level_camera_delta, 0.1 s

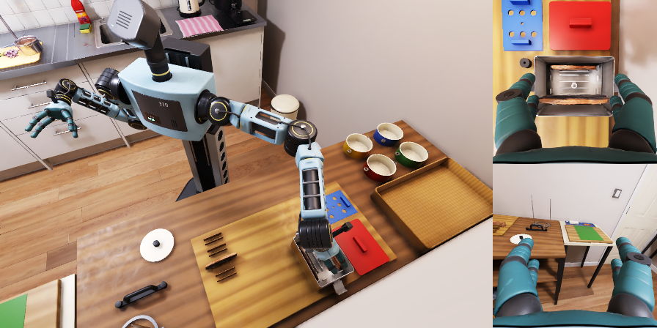R -715 614 635, 16 14 -98, -96 -19 -19, 112, tips 19 -66 131, 19 66 131, -19 66 131, -19 -66 131. L 245 744 251, 39 91 16, 39 0 -92, 110, tips 19 63 131, 19 -63 131, -19 -65 131, -19 65 131. Base. Camera 1706, 0 79 62, 100 1 0

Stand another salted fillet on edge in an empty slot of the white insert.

R500500500 L500503500500500500500t500500500i500500500m500512503r500488504 B500500500
